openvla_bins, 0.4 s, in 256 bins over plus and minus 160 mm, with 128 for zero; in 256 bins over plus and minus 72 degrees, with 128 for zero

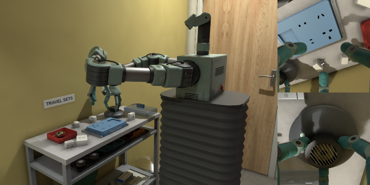R -159 100 1462, 0 98 22, -41 -20 89, 51, tips 0 -33 146, 29 17 146, -29 17 146. L -217 44 1191, -5 97 25, -48 19 -86, 62, tips 0 39 147, 34 -20 147, -34 -19 147. Base. Camera 472, 0 -98 -22

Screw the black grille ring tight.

128 130 128 128 210 146 65 128 127 127 128 129 128 128 128 128 128 128 128 128 128 128 112 128 128 128 128 128 128 128 128 128 128 128 128
